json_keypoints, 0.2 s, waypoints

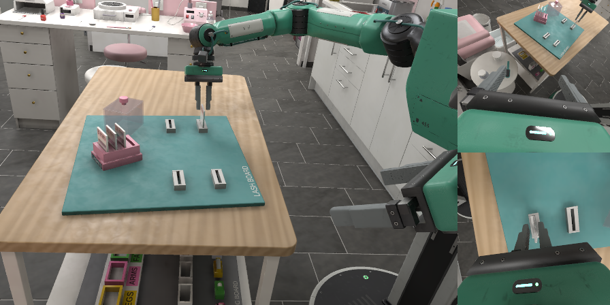R 510 -559 89, 10 35 -93, 96 -29 0, 19. L 657 199 313, 20 -78 -59, -96 -28 5, 110. Camera 1009 443 573, -45 -74 -50, -88 47 10
{"right": {"points": [498.0, -600.6, 201.4, 491.6, -553.5, 89.5, 528.7, -564.7, 89.4]}, "left": {"points": [633.0, 292.8, 384.2, 594.5, 181.0, 316.0, 719.1, 217.4, 309.9]}}

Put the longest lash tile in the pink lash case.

{"right": {"points": [498.3, -600.6, 187.1, 493.4, -554.1, 75.2, 526.8, -564.1, 75.0]}, "left": {"points": [633.1, 292.9, 384.0, 594.6, 181.1, 315.9, 719.2, 217.5, 309.8]}}
